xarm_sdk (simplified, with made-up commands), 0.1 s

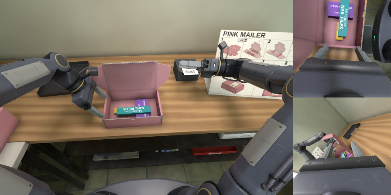R 526 -180 191, 23 97 -3, 71 -19 -67, 60. L 419 157 82, 1 -45 -89, -100 -2 0, 89. Base. Camera 49 -6 540, 66 -3 -75, -5 -100 0
right.set_servo_cartesian([526.4, -180.2, 191.4, -92.9, -47.6, -11.3])
right.set_gripper_position(460)
left.set_servo_cartesian([419.2, 156.8, 81.8, -179.8, -26.9, -88.7])
left.set_gripper_position(690)
base.move(0.0, 0.0, 0.0)

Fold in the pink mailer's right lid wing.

right.set_servo_cartesian([555.0, -170.4, 167.4, -125.1, -62.6, 22.7])
left.set_servo_cartesian([417.4, 158.0, 71.6, -179.9, -25.8, -89.1])
left.set_gripper_position(693)
base.move(0.0, -0.1, 0.0)
